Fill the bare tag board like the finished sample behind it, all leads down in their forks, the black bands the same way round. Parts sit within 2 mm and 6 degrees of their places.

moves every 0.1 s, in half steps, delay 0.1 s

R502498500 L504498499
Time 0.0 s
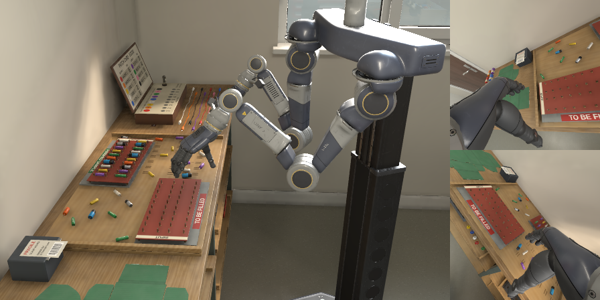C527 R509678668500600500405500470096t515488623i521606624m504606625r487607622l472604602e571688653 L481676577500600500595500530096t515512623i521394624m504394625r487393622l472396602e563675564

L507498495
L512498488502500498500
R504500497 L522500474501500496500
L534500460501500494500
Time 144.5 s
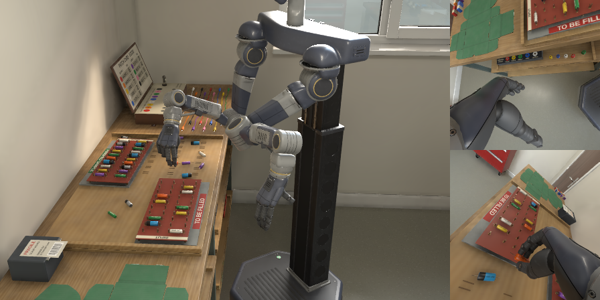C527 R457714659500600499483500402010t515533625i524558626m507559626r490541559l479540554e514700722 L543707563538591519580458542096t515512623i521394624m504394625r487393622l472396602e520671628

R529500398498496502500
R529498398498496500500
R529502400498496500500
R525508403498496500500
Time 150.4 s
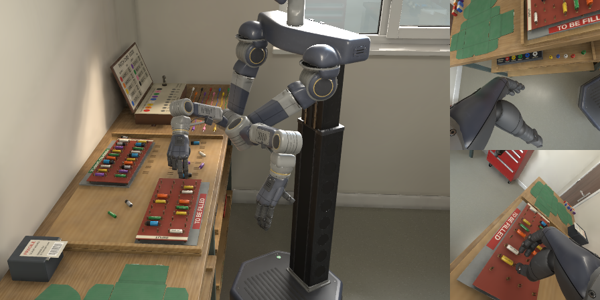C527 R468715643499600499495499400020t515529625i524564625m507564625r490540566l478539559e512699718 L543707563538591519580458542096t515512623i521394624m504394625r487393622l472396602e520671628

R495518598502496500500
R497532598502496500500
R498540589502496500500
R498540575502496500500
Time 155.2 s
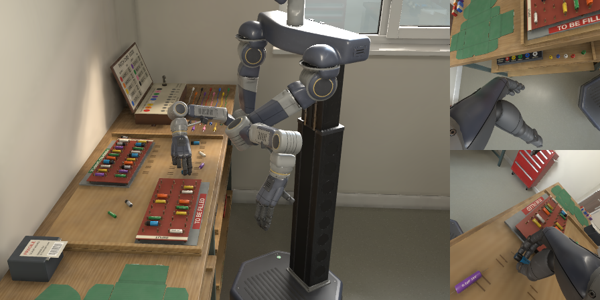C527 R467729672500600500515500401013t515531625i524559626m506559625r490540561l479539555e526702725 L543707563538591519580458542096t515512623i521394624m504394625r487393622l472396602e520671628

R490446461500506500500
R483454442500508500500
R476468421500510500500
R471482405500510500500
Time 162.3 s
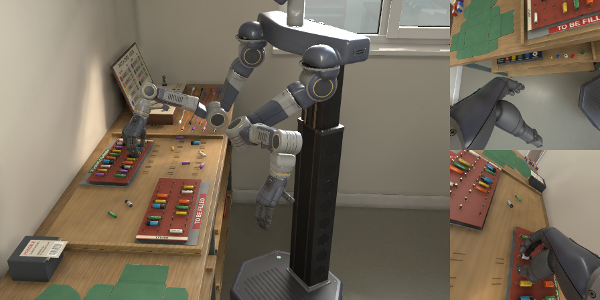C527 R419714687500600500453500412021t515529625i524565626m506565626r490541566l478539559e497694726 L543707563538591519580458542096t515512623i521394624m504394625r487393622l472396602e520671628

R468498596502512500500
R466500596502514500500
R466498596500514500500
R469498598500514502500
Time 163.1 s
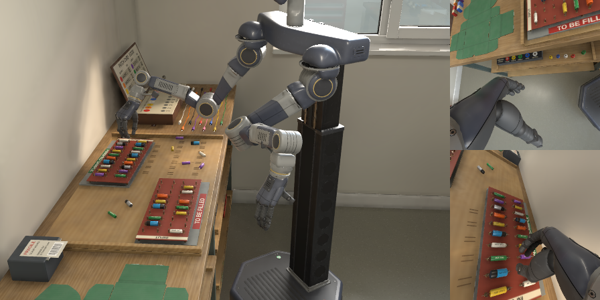C527 R404715730500600499436500423021t515529625i524565626m506565626r490541566l478539559e489687738 L543707563538591519580458542096t515512623i521394624m504394625r487393622l472396602e520671628

R468518596500514502500
R468530596500514502500
R471538587502514500500
R477540570502512500500
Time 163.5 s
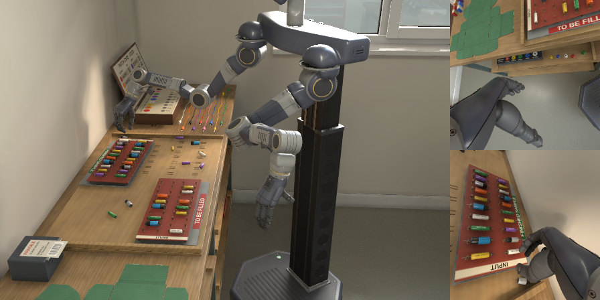C527 R396719751500600499428500430021t515529625i524565626m506565626r490541566l478539559e483679746 L543707563538591519580458542096t515512623i521394624m504394625r487393622l472396602e520671628

R484532551500510502500
R489520532
R497510517502504502500
R501502506
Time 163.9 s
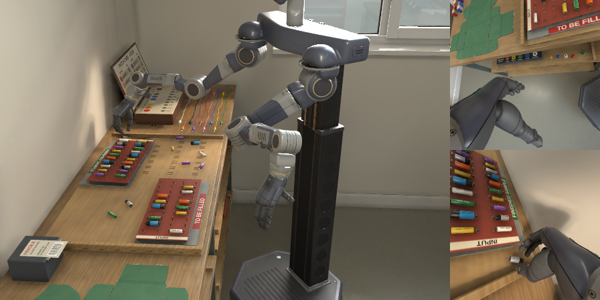C527 R391726764500600499424500435021t515529625i524565626m506565626r490541566l478539559e478671751 L543707563538591519580458542096t515512623i521394624m504394625r487393622l472396602e520671628

hold
hold
hold
hold
R503498495
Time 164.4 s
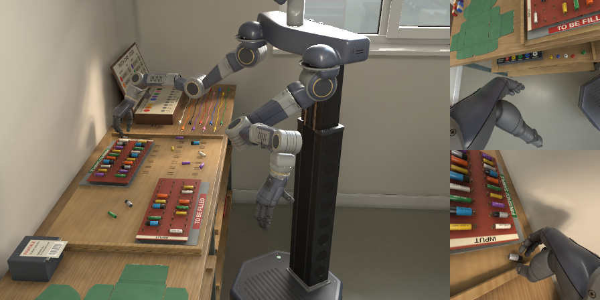C527 R391727765500600500423500436021t515529625i524565626m506565626r490541566l478539559e478671751 L543707563538591519580458542096t515512623i521394624m504394625r487393622l472396602e520671628

R505496495
hold
hold
hold
R500508490500498500500t500498500i500501500m500502500
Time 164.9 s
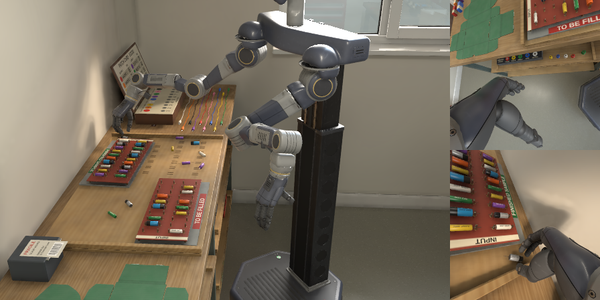C527 R391727764500600500423500436021t515529625i524565626m506565626r490541566l478539559e479672751 L543707563538591519580458542096t515512623i521394624m504394625r487393622l472396602e520671628

R498520484
R498526486
R501524494
R504520497
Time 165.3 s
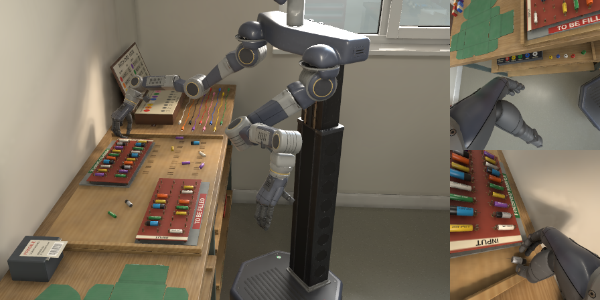C527 R391731762500600500424500436024t515527625i524566626m506566626r490541566l478539559e478671750 L543707563538591519580458542096t515512623i521394624m504394625r487393622l472396602e520671628

R504512499
R504504499
hold
Ri499501500
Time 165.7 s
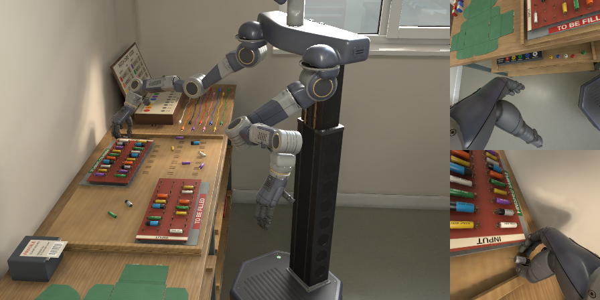C527 R391734762500600500424500436024t515527624i524566626m506566626r490541566l478539559e477670750 L543707563538591519580458542096t515512623i521394624m504394625r487393622l472396602e520671628

hold
Rt500505500i500495500m500495500
hold
Rt500506500i500494500m500494500
Rt500505500i500493500m500494500
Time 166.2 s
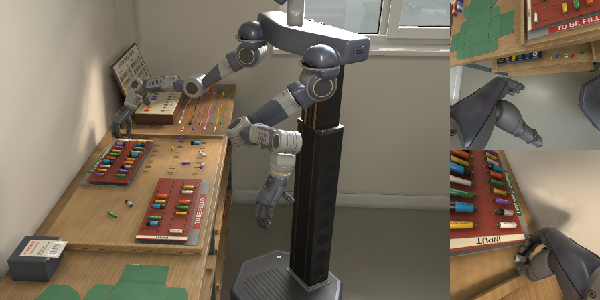C527 R390734762500600500423500436017t515531625i524564626m506562626r490541566l478539559e477670750 L543707563538591519580458542096t515512623i521394624m504394625r487393622l472396602e520671628

Rt500505500i499492499m500494500
Rt500503500i500491499m500499500
Rt500502499i499496499m500498499
Rt501507498i499496499m500496498r500500499l500500499
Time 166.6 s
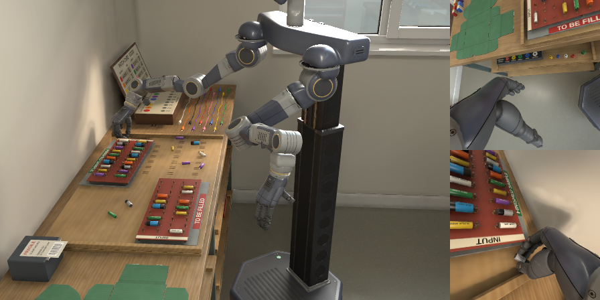C527 R390734762500600500423500436011t515533625i525559626m506559626r490541566l478539559e477670750 L543707563538591519580458542096t515512623i521394624m504394625r487393622l472396602e520671628

Rt501509497m500495498r500500497l501500497
R504502499
R502502498t501508498i499495498r500500497
Rr500500497l500500498
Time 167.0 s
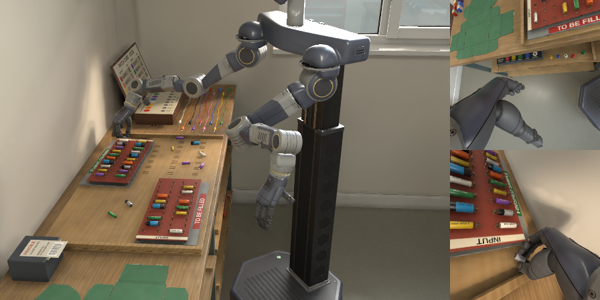C527 R390734762500600500424500436011t515533625i524559626m506559626r490541563l479539557e477670751 L543707563538591519580458542096t515512623i521394624m504394625r487393622l472396602e520671628

hold
R502498500
R502492500i499496499r499501498l500501498
R502480500
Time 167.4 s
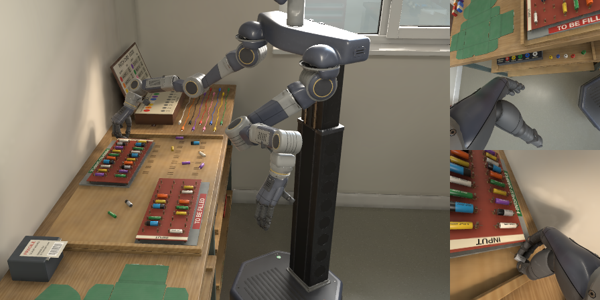C527 R390734762500600500424500436011t515533625i524558626m506558626r490540561l479539555e477670750 L543707563538591519580458542096t515512623i521394624m504394625r487393622l472396602e520671628

R504466497
R511456490500498500500
R515452481500496500500
R521452464500494500500
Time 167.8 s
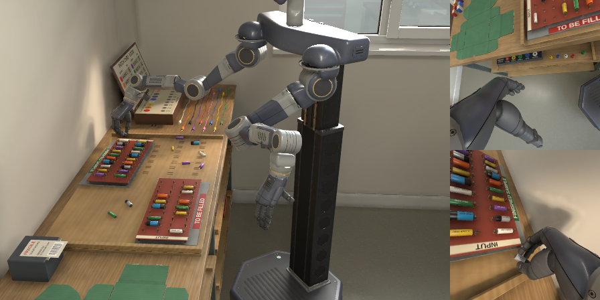C527 R391726760500600500424500435011t515533625i524559626m506558626r490541559l478540553e478672750 L543707563538591519580458542096t515512623i521394624m504394625r487393622l472396602e520671628

R528452443498490500500
R536458421498488500500
R540464407500488500500e532542469
R543476400500490500500e534538468
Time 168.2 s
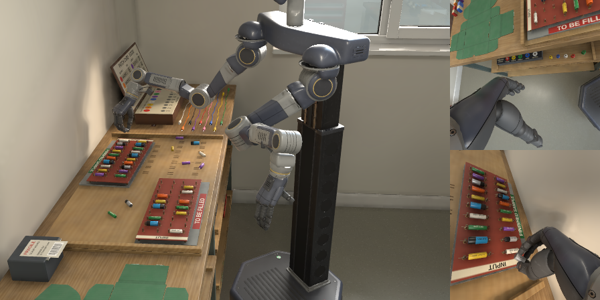C527 R396718749500600500428500430011t515533625i524559626m506558626r490541559l478540553e483680744 L543707563538591519580458542096t515512623i521394624m504394625r487393622l472396602e520671628

R543484400500488500500
R543492400498488500500
R543496400498488498500
R543498402500488498500
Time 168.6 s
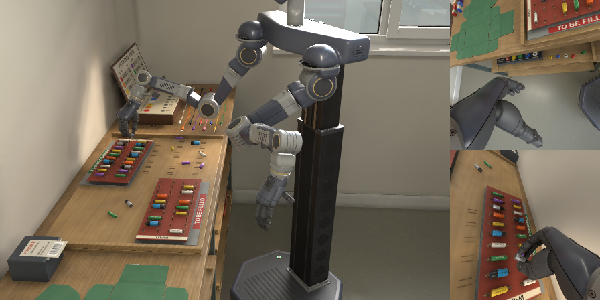C527 R406714724499600500436499424011t515533625i524559626m506558626r490541559l478540553e491688737 L543707563538591519580458542096t515512623i521394624m504394625r487393622l472396602e520671628

R543498402500488500500
R543500400498488500500
R543500400498488500500
R541498402500488500500
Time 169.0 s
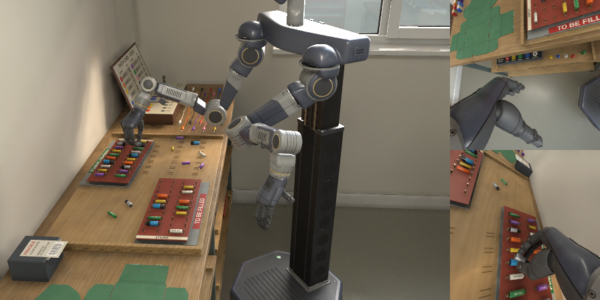C527 R415714703500600500443500418011t515533625i524559626m506558626r490541559l478540553e497693730 L543707563538591519580458542096t515512623i521394624m504394625r487393622l472396602e520671628

R541498402500490500500
R541500402498490500500
R543500402498488500500
R543498402500488500500
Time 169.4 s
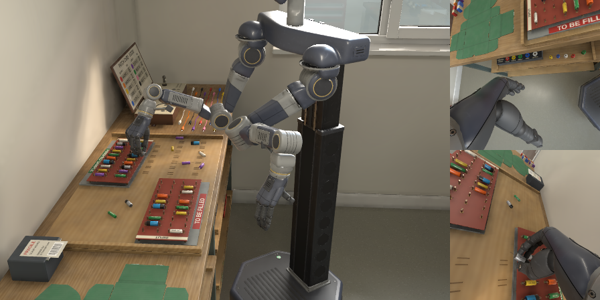C527 R424714681500600499450499413011t515533625i524559626m506558626r490541559l478540553e501696725 L543707563538591519580458542096t515512623i521394624m504394625r487393622l472396602e520671628

R543498402500488500500
R543498402498488500500
R541498402498488500500
R541500402500488500500
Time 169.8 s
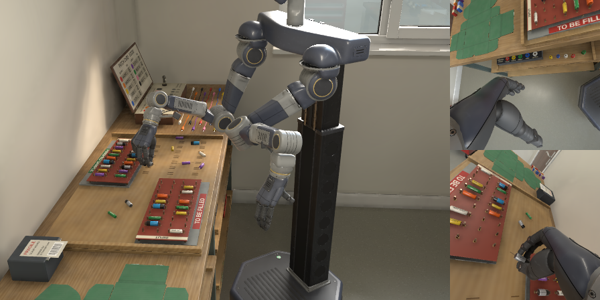C527 R433714662500600499457499410011t515533625i524559626m506558626r490541559l478540553e502696720 L543707563538591519580458542096t515512623i521394624m504394625r487393622l472396602e520671628

R541500402500488500500
R543498402498488500500
R543498402498490500500
R543498402498490502500
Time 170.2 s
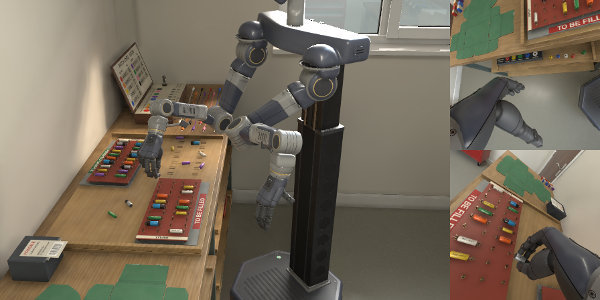C527 R442715640500600499466499406011t515533625i524559626m506558626r490541559l478540553e500694713 L543707563538591519580458542096t515512623i521394624m504394625r487393622l472396602e520671628

R542498404498488502500
R542498404498488500500
R541498402498488500500
R543498402500488500500
